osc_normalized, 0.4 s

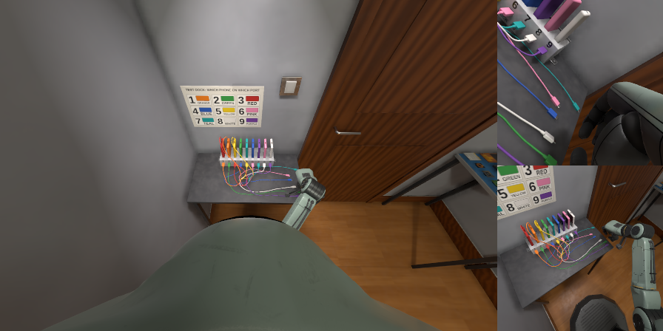R 537 -273 853, 7 -23 -97, 100 1 7, 6, tips 22 38 129, 24 74 131, 8 52 89, -13 49 80. Base. Camera 102 1 1644, 58 1 -82, 2 -100 0

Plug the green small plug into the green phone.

[-0.020, -0.031, -0.221, -0.021, 0.002, 0.004, 0.90, 0.000, 0.000, 0.000, 0.000, 0.000, 0.000, 0.000, 0.000, 0.000, 0.000, 0.000, 0.000, 0.000, 0.000, 0.000]
